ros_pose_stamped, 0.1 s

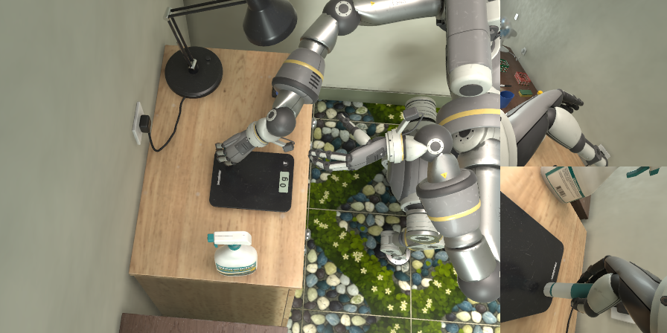R 767 186 908, 47 -33 -82, 59 81 1, 17, tips 12 21 104, 18 53 106, 3 49 105, -10 45 102, -24 46 91. L 540 306 1300, 84 -52 -19, -52 -85 1, 81, tips 13 10 103, 18 -89 104, 3 -89 105, -11 -90 102, -24 -88 86. Camera 634 876 2477, 4 -39 -92, -100 -9 -1
right_pose: {position: {x: 0.7667, y: 0.1857, z: 0.9078}, orientation: {x: 0.296, y: 0.906, z: -0.090, w: 0.290}}
right_gripper: {position: 0.0171}
right_thumb: {thumb_x: 0.0123, thumb_y: 0.0214, thumb_z: 0.1043}
right_index: {index_x: 0.0181, index_y: 0.0531, index_z: 0.1057}
right_middle: {middle_x: 0.0029, middle_y: 0.0490, middle_z: 0.1051}
right_ring: {ring_x: -0.0104, ring_y: 0.0448, ring_z: 0.1024}
right_little: {little_x: -0.0235, little_y: 0.0463, little_z: 0.0913}
left_pose: {position: {x: 0.5403, y: 0.3061, z: 1.2998}, orientation: {x: 0.744, y: -0.206, z: 0.611, w: 0.178}}
left_gripper: {position: 0.0806}
left_thumb: {thumb_x: 0.0126, thumb_y: 0.0103, thumb_z: 0.1033}
left_index: {index_x: 0.0177, index_y: -0.0890, index_z: 0.1043}
left_middle: {middle_x: 0.0033, middle_y: -0.0895, middle_z: 0.1053}
left_ring: {ring_x: -0.0106, ring_y: -0.0901, ring_z: 0.1021}
left_little: {little_x: -0.0236, little_y: -0.0879, little_z: 0.0857}

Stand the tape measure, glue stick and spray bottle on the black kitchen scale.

right_pose: {position: {x: 0.7683, y: 0.1852, z: 0.8983}, orientation: {x: 0.301, y: 0.912, z: -0.075, w: 0.268}}
right_gripper: {position: 0.0021}
right_thumb: {thumb_x: 0.0136, thumb_y: 0.0339, thumb_z: 0.1012}
right_index: {index_x: 0.0174, index_y: 0.0442, index_z: 0.1028}
right_middle: {middle_x: 0.0033, middle_y: 0.0463, middle_z: 0.1041}
right_ring: {ring_x: -0.0104, ring_y: 0.0454, ring_z: 0.1024}
right_little: {little_x: -0.0235, little_y: 0.0462, little_z: 0.0913}
left_pose: {position: {x: 0.5406, y: 0.3061, z: 1.2997}, orientation: {x: 0.744, y: -0.206, z: 0.610, w: 0.178}}
